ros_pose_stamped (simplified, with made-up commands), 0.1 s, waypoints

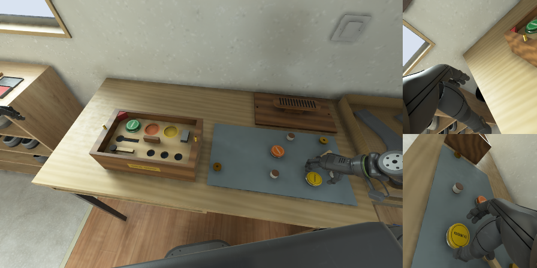R 298 -433 925, 0 0 -100, 73 68 0, 58, tips 13 4 105, 20 74 106, 5 74 105, -8 34 55, -18 33 50. L 499 479 1091, 0 0 -100, -97 26 0, 81, tips 13 10 103, 18 -89 104, 3 -90 105, -11 -90 102, -24 -88 86. Base. Head -9 54. Camera 123 -11 1493, 58 -9 -81, -15 -99 0
right_pose: {position: {x: 0.2984, y: -0.4330, z: 0.9247}, orientation: {x: -0.399, y: -0.917, z: 0.002, w: 0.000}}
right_gripper: {position: 0.0576}
right_thumb: {thumb_x: 0.0126, thumb_y: 0.0039, thumb_z: 0.1047}
right_index: {index_x: 0.0200, index_y: 0.0745, index_z: 0.1056}
right_middle: {middle_x: 0.0049, middle_y: 0.0738, middle_z: 0.1053}
right_ring: {ring_x: -0.0084, ring_y: 0.0335, ring_z: 0.0551}
right_little: {little_x: -0.0181, little_y: 0.0328, little_z: 0.0499}
left_pose: {position: {x: 0.4993, y: 0.4789, z: 1.0913}, orientation: {x: -0.609, y: 0.793, z: 0.000, w: 0.000}}
left_gripper: {position: 0.0806}
left_thumb: {thumb_x: 0.0126, thumb_y: 0.0104, thumb_z: 0.1033}
left_index: {index_x: 0.0177, index_y: -0.0890, index_z: 0.1043}
left_middle: {middle_x: 0.0034, middle_y: -0.0895, middle_z: 0.1053}
left_ring: {ring_x: -0.0105, ring_y: -0.0901, ring_z: 0.1021}
left_little: {little_x: -0.0237, little_y: -0.0879, little_z: 0.0857}
base: {forward: 0.0000, left: 0.0000, turn_left: 0.000}
head: {pan: -0.150, tilt: 0.948}

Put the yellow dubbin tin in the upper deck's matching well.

right_pose: {position: {x: 0.3004, y: -0.4333, z: 0.9187}, orientation: {x: -0.399, y: -0.917, z: 0.002, w: 0.000}}
right_gripper: {position: 0.0575}
right_thumb: {thumb_x: 0.0126, thumb_y: 0.0040, thumb_z: 0.1047}
right_index: {index_x: 0.0199, index_y: 0.0748, index_z: 0.1057}
right_middle: {middle_x: 0.0048, middle_y: 0.0739, middle_z: 0.1053}
right_ring: {ring_x: -0.0085, ring_y: 0.0336, ring_z: 0.0535}
right_little: {little_x: -0.0184, little_y: 0.0329, little_z: 0.0483}
left_pose: {position: {x: 0.4996, y: 0.4788, z: 1.0911}, orientation: {x: -0.614, y: 0.789, z: 0.002, w: 0.000}}
base: {forward: 0.0000, left: 0.0001, turn_left: 0.000}
head: {pan: -0.147, tilt: 0.947}
